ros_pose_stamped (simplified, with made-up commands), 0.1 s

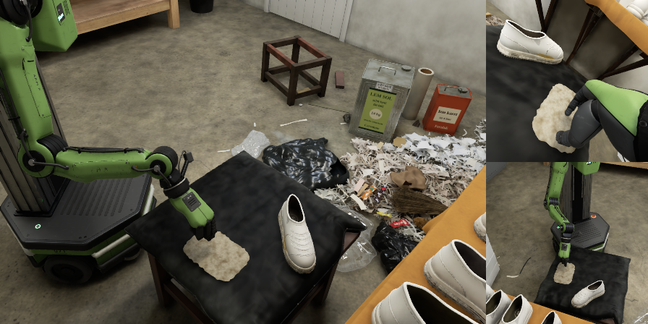R 508 -366 485, 0 2 -100, 78 -63 -1, 19, tips 15 23 124, 15 71 125, 7 43 74, -10 40 66. Camera 605 -990 1285, 0 75 -66, 100 2 3
pose: {position: {x: 0.5076, y: -0.3659, z: 0.4847}, orientation: {x: -0.903, y: -0.430, z: -0.006, w: 0.008}}
gripper: {position: 0.0195}
thumb: {thumb_x: 0.0153, thumb_y: 0.0228, thumb_z: 0.1242}
index: {index_x: 0.0155, index_y: 0.0710, index_z: 0.1251}
middle: {middle_x: 0.0066, middle_y: 0.0435, middle_z: 0.0741}
ring: {ring_x: -0.0102, ring_y: 0.0404, ring_z: 0.0661}

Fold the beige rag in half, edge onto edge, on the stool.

pose: {position: {x: 0.5072, y: -0.3627, z: 0.4716}, orientation: {x: -0.901, y: -0.434, z: -0.009, w: 0.011}}
gripper: {position: 0.0170}
thumb: {thumb_x: 0.0153, thumb_y: 0.0247, thumb_z: 0.1242}
index: {index_x: 0.0155, index_y: 0.0690, index_z: 0.1251}
middle: {middle_x: 0.0056, middle_y: 0.0435, middle_z: 0.0741}
ring: {ring_x: -0.0092, ring_y: 0.0404, ring_z: 0.0661}
